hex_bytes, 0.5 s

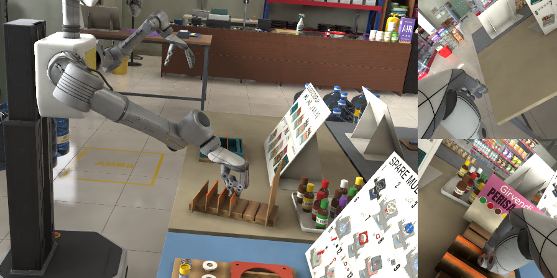R 124 593 1284, 13 99 -3, 95 -13 -29, 0, tips 17 42 134, 18 56 136, 7 47 80, -11 43 71. L -117 408 2308, 0 100 0, -100 0 -5, 104, tips 9 10 133, 25 -112 135, 7 -113 135, -11 -113 131. Base. Camera 655, 2 32 95, 100 -7 0

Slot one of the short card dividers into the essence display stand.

8068585AD800800800FFF8298E676283872575B8008027CA8007F77D1800800800800800800000800800800800800800800800800800800800800800800
